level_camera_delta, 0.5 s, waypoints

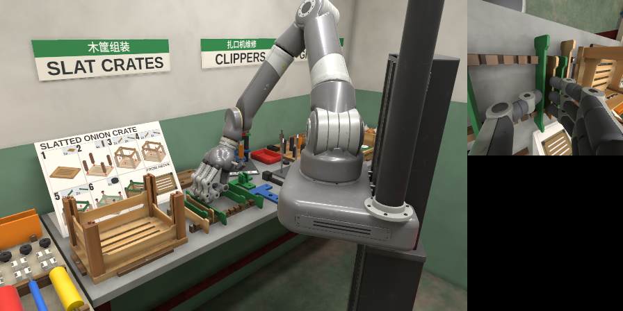R -90 506 989, -38 86 -33, -65 -50 -56, 11, tips 0 -18 175, 30 16 178, 0 17 178, -30 16 178. Base. Camera 570, 0 34 94, 100 0 0

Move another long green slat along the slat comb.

R500526501501500500501t500500500i500500500m500499499r500500500 B500500500
